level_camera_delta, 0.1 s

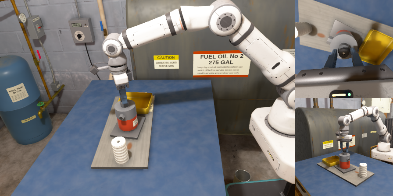R -144 508 785, 0 100 0, -28 0 96, 36. Camera 679, -5 55 83, 100 9 0

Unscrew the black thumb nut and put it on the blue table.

R501500500500500500464
